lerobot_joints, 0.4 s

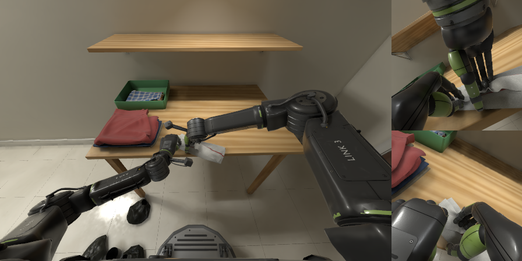R joints 94 13 -113 97 -123 61 -71, 492 41 23, -11 22 -97, 99 -10 -13, 43, tips 15 18 125, 21 75 125, 4 76 126, -13 76 122, -27 78 109. L joints 34 37 -65 118 -16 -67 80, 503 87 17, 50 -15 -85, -86 -2 -50, 0, tips 16 -44 124, 24 -54 127, 3 -45 125, -13 -47 122, -28 -49 110. Torso joints 324. Base. Head 0 46. Camera 102 1 534, 70 0 -72, 0 -100 0
{"right_j1.pos": 93.9, "right_j2.pos": 12.9, "right_j3.pos": -113.1, "right_j4.pos": 96.6, "right_j5.pos": -122.8, "right_j6.pos": 60.7, "right_j7.pos": -71.3, "right_grip.pos": 44, "right_thumb_x.pos": 15.0, "right_thumb_y.pos": 18.2, "right_thumb_z.pos": 124.5, "right_index_x.pos": 21.0, "right_index_y.pos": 75.4, "right_index_z.pos": 125.3, "right_middle_x.pos": 4.0, "right_middle_y.pos": 76.2, "right_middle_z.pos": 125.7, "right_ring_x.pos": -12.9, "right_ring_y.pos": 76.1, "right_ring_z.pos": 122.3, "right_little_x.pos": -27.0, "right_little_y.pos": 77.7, "right_little_z.pos": 108.7, "left_j1.pos": 33.7, "left_j2.pos": 36.6, "left_j3.pos": -64.9, "left_j4.pos": 118.1, "left_j5.pos": -16.5, "left_j6.pos": -67.4, "left_j7.pos": 80.2, "left_grip.pos": 0, "left_thumb_x.pos": 16.0, "left_thumb_y.pos": -43.7, "left_thumb_z.pos": 124.5, "left_index_x.pos": 23.9, "left_index_y.pos": -54.1, "left_index_z.pos": 126.7, "left_middle_x.pos": 2.7, "left_middle_y.pos": -45.3, "left_middle_z.pos": 124.6, "left_ring_x.pos": -12.8, "left_ring_y.pos": -47.0, "left_ring_z.pos": 121.5, "left_little_x.pos": -28.1, "left_little_y.pos": -48.8, "left_little_z.pos": 109.5, "t1.pos": 323.8, "forward.pos": 0.0, "left.pos": 0.0, "turn_left.pos": 0.0, "pan.pos": -0.1, "tilt.pos": 45.8}

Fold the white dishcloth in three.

{"right_j1.pos": 93.9, "right_j2.pos": 12.9, "right_j3.pos": -113.1, "right_j4.pos": 98.8, "right_j5.pos": -123.6, "right_j6.pos": 61.8, "right_j7.pos": -69.3, "right_grip.pos": 44, "right_thumb_x.pos": 15.1, "right_thumb_y.pos": 17.8, "right_thumb_z.pos": 124.2, "right_index_x.pos": 21.0, "right_index_y.pos": 75.4, "right_index_z.pos": 125.3, "right_middle_x.pos": 3.2, "right_middle_y.pos": 75.2, "right_middle_z.pos": 125.7, "right_ring_x.pos": -12.2, "right_ring_y.pos": 76.1, "right_ring_z.pos": 121.2, "right_little_x.pos": -27.0, "right_little_y.pos": 77.7, "right_little_z.pos": 108.7, "left_j1.pos": 33.5, "left_j2.pos": 36.6, "left_j3.pos": -65.1, "left_j4.pos": 117.7, "left_j5.pos": -16.5, "left_j6.pos": -67.2, "left_j7.pos": 80.4, "left_grip.pos": 0, "left_thumb_x.pos": 18.7, "left_thumb_y.pos": -72.4, "left_thumb_z.pos": 109.9, "left_index_x.pos": 19.3, "left_index_y.pos": -35.8, "left_index_z.pos": 118.8, "left_middle_x.pos": 4.6, "left_middle_y.pos": -38.8, "left_middle_z.pos": 120.9, "left_ring_x.pos": -12.8, "left_ring_y.pos": -47.8, "left_ring_z.pos": 121.5, "left_little_x.pos": -27.5, "left_little_y.pos": -49.3, "left_little_z.pos": 109.1, "t1.pos": 323.7, "forward.pos": 0.0, "left.pos": 0.0, "turn_left.pos": 0.0, "pan.pos": -0.1, "tilt.pos": 45.9}
